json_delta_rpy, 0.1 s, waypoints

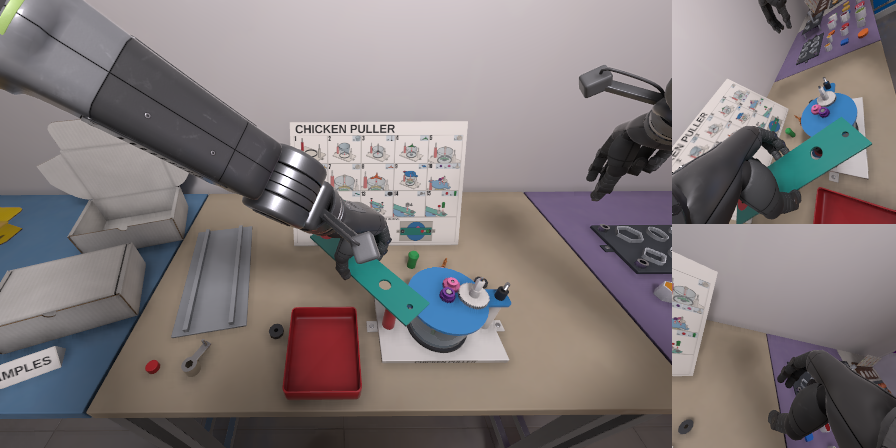R 516 -396 284, 4 -3 -100, 86 -50 5, 40, tips 15 20 124, 24 74 126, 6 74 125, -10 40 66, -21 39 59. L 399 -10 187, 3 -2 -100, -71 70 -4, 50, tips 15 -15 124, 24 -80 125, 6 -80 125, -10 -43 56, -22 -42 51. Base. Camera 85 3 546, 75 7 -66, 8 -100 0

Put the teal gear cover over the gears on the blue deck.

{"right": {"position": {"x": 0.7, "y": 2.5, "z": -0.5}, "rotation": {"roll": -0.1, "pitch": 0.0, "yaw": 0.0}, "thumb": {"thumb_x": 0.1, "thumb_y": 0.0, "thumb_z": 0.0}, "middle": {"middle_x": 0.0, "middle_y": 0.4, "middle_z": 0.0}, "ring": {"ring_x": 0.0, "ring_y": 0.0, "ring_z": 0.3}, "little": {"little_x": -0.3, "little_y": 0.1, "little_z": -1.2}}, "left": {"position": {"x": 5.1, "y": -9.0, "z": 6.3}, "rotation": {"roll": -0.2, "pitch": 0.1, "yaw": 6.3}, "grip": 0.37, "thumb": {"thumb_x": 1.1, "thumb_y": -17.3, "thumb_z": -2.9}, "index": {"index_x": -0.3, "index_y": 9.2, "index_z": -1.0}, "middle": {"middle_x": -0.2, "middle_y": 8.0, "middle_z": -1.8}, "ring": {"ring_x": -0.4, "ring_y": 0.5, "ring_z": -0.3}, "little": {"little_x": 0.4, "little_y": 0.0, "little_z": -0.1}}, "base": {"forward": -0.2, "left": 0.8, "turn_left": 0.0}}
